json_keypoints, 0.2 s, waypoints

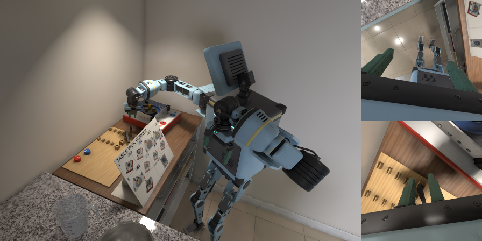R 373 -602 1031, -6 -28 -96, -98 19 0, 26. L 326 166 1287, 0 0 -100, 0 -100 0, 110. Base. Camera 834 578 1825, -51 -67 -54, -83 55 10
{"right": {"points": [380.4, -568.7, 1146.2, 395.8, -606.7, 1031.1, 351.0, -597.9, 1031.3]}, "left": {"points": [326.2, 166.0, 1406.7, 326.1, 100.8, 1286.8, 326.2, 230.8, 1286.6]}, "base": [0.0, 0.0, 0.000]}

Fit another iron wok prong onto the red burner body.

{"right": {"points": [447.3, -493.3, 1122.5, 463.0, -530.9, 1007.3, 418.1, -522.3, 1007.5]}, "left": {"points": [326.0, 166.3, 1406.8, 326.0, 101.2, 1286.9, 325.9, 231.2, 1286.8]}, "base": [0.2, 0.1, 0.000]}
